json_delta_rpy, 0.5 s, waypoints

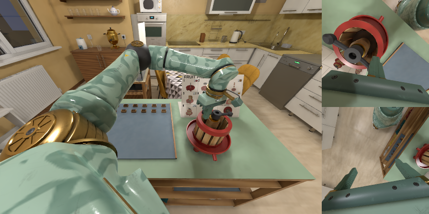R 389 -271 378, 0 0 -100, 0 100 0, 110. L 520 201 213, 1 0 -100, -95 32 -1, 0. Base. Head 50 40. Camera 132 65 564, 49 59 -64, 76 -64 0

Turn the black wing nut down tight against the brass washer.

{"right": {"position": {"x": 0.7, "y": 0.2, "z": -0.2}, "rotation": {"roll": -0.1, "pitch": 0.0, "yaw": 0.0}}, "left": {"position": {"x": 92.2, "y": 14.9, "z": -2.0}, "rotation": {"roll": 0.2, "pitch": 0.4, "yaw": 0.1}}, "base": {"forward": 0.1, "left": 0.0, "turn_left": 0.0}}
